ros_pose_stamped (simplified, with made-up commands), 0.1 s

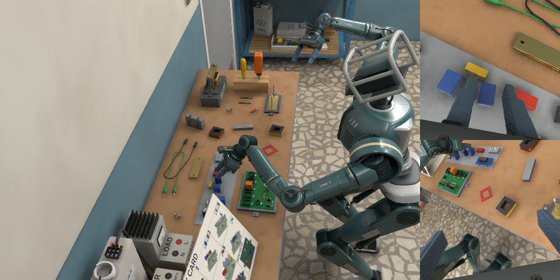R 331 -383 301, 42 67 -62, 62 -71 -34, 110. L 652 143 61, 64 16 -75, 24 -97 0, 32. Base. Camera 301 1310 1357, 22 -71 -67, -97 -20 -11
right_pose: {position: {x: 0.3310, y: -0.3831, z: 0.3015}, orientation: {x: -0.863, y: -0.250, z: -0.329, w: 0.291}}
right_gripper: {position: 0.1100}
left_pose: {position: {x: 0.6518, y: 0.1432, z: 0.0613}, orientation: {x: -0.930, y: -0.113, z: -0.348, w: 0.044}}
left_gripper: {position: 0.0315}
base: {forward: 0.0000, left: 0.0000, turn_left: 0.000}

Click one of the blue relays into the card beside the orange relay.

right_pose: {position: {x: 0.3310, y: -0.3831, z: 0.3014}, orientation: {x: -0.863, y: -0.250, z: -0.329, w: 0.291}}
left_pose: {position: {x: 0.6518, y: 0.1432, z: 0.0439}, orientation: {x: -0.930, y: -0.113, z: -0.347, w: 0.044}}
base: {forward: 0.0001, left: 0.0000, turn_left: 0.000}
